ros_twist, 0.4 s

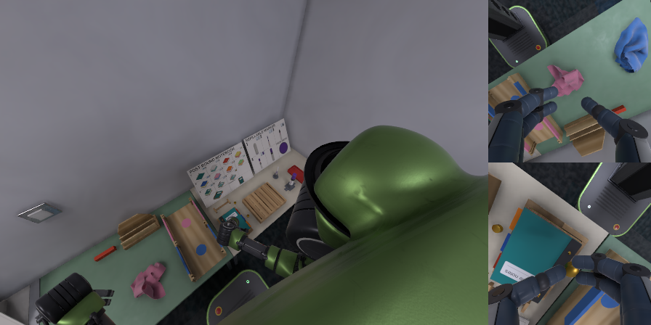R 347 -179 859, -2 -1 -100, -63 78 0, 8, tips 0 -13 129, 12 11 130, -12 14 131. L 402 341 1085, 0 0 -100, 57 82 0, 32, tips 0 25 145, 12 -24 147, -12 -24 147. Base. Head -39 50. Camera 91 -48 1814, 50 -40 -77, -62 -78 0

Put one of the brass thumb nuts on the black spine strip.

right_twist: {linear: {x: -0.001, y: 0.012, z: -0.063}, angular: {x: 0.01, y: -0.01, z: 1.31}}
right_gripper: {position: 0.000}
right_thumb: {thumb_x: 0.000, thumb_y: 0.000, thumb_z: 0.000}
right_index: {index_x: 0.000, index_y: 0.000, index_z: 0.000}
right_middle: {middle_x: 0.000, middle_y: 0.000, middle_z: 0.000}
left_twist: {linear: {x: 0.000, y: 0.000, z: 0.000}, angular: {x: 0.00, y: 0.00, z: 0.00}}
left_gripper: {position: 0.032}
left_thumb: {thumb_x: 0.000, thumb_y: 0.000, thumb_z: 0.000}
left_index: {index_x: 0.000, index_y: 0.000, index_z: 0.000}
left_middle: {middle_x: 0.000, middle_y: 0.000, middle_z: 0.000}
cmd_vel: {linear: {x: 0.000, y: 0.000}, angular: {z: 0.000}}
head: {pan: 0.00, tilt: 0.00}
